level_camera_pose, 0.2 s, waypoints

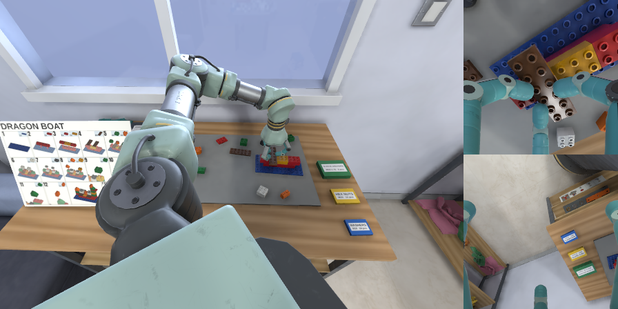R 423 228 -9, 0 100 0, -51 0 86, 142, tips 0 -82 147, 71 41 147, -71 41 147. L 156 542 518, 4 100 2, 99 -4 -13, 22, tips 0 23 133, 14 -9 133, -15 -9 133. Base. Head 59 46. Camera 610, 0 72 69, 100 0 0
R606557248500600500449500586142t500500500i500500500m500500500 L539636380504600502599496487022t500500500i500500500m500500500 B500500500 E500500

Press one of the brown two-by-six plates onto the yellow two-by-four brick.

L539636380504600502599497487007t500493496i493504496m507504495
